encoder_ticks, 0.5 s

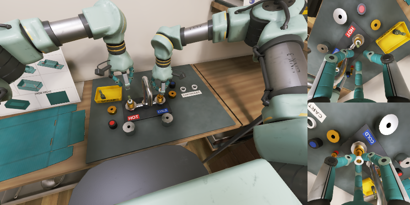R joints 110 31 -119 99 -99 83 107, 510 -163 1016, 0 0 -100, -35 94 0, 18, tips 0 -16 145, 15 8 146, -16 8 146. L joints 102 11 -91 85 138 -113 1, 511 2 1092, 0 0 -100, 34 94 0, 26, tips 0 21 147, 19 -11 147, -18 -10 146. Torso joints 417. Base. Head -14 51. Camera 101 -20 1446, 61 -16 -78, -25 -97 0
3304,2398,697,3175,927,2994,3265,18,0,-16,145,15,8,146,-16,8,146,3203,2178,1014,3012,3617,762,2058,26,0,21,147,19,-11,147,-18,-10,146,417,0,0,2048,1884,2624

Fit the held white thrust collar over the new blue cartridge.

3293,2397,695,3175,920,2985,3271,2,0,-5,139,3,-1,139,-4,0,139,3203,2178,1014,3012,3617,762,2058,26,0,21,147,19,-11,147,-18,-10,146,417,0,0,2048,1886,2624
